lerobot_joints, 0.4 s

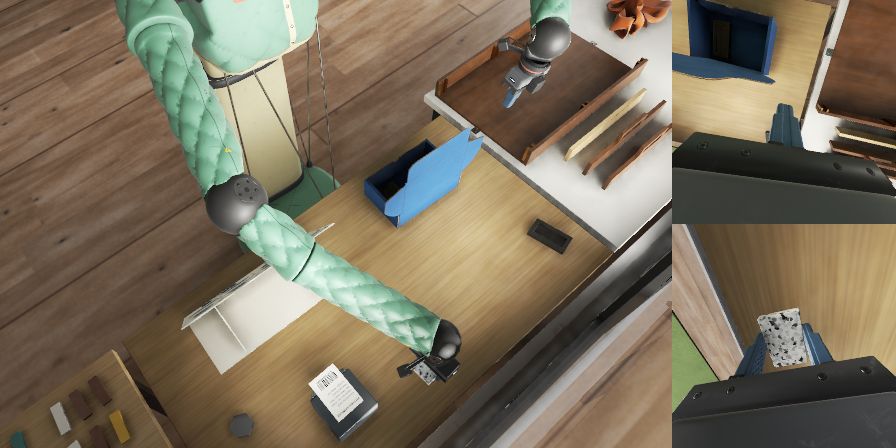R joints 77 13 -115 46 100 -60 -65, 991 -123 64, 1 0 -100, -99 -14 -1, 49. L joints 96 73 -111 116 96 -75 43, 620 419 313, -14 -14 -98, -4 99 -14, 0. Torso joints 901. Base. Camera 1163 -440 1333, -43 25 -87, 57 82 -5
{"right_j1.pos": 77.1, "right_j2.pos": 13.2, "right_j3.pos": -115.1, "right_j4.pos": 45.8, "right_j5.pos": 100.5, "right_j6.pos": -60.0, "right_j7.pos": -65.2, "right_grip.pos": 45, "left_j1.pos": 95.7, "left_j2.pos": 73.1, "left_j3.pos": -111.2, "left_j4.pos": 116.3, "left_j5.pos": 95.6, "left_j6.pos": -75.1, "left_j7.pos": 42.5, "left_grip.pos": 0, "t1.pos": 901.3, "forward.pos": 0.0, "left.pos": 0.0, "turn_left.pos": 0.0}

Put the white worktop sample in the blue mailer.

{"right_j1.pos": 80.1, "right_j2.pos": 16.5, "right_j3.pos": -115.9, "right_j4.pos": 55.0, "right_j5.pos": 98.5, "right_j6.pos": -60.0, "right_j7.pos": -55.4, "right_grip.pos": 28, "left_j1.pos": 95.7, "left_j2.pos": 73.1, "left_j3.pos": -111.2, "left_j4.pos": 116.3, "left_j5.pos": 95.6, "left_j6.pos": -75.1, "left_j7.pos": 42.6, "left_grip.pos": 0, "t1.pos": 901.5, "forward.pos": -0.1, "left.pos": -0.1, "turn_left.pos": 0.0}
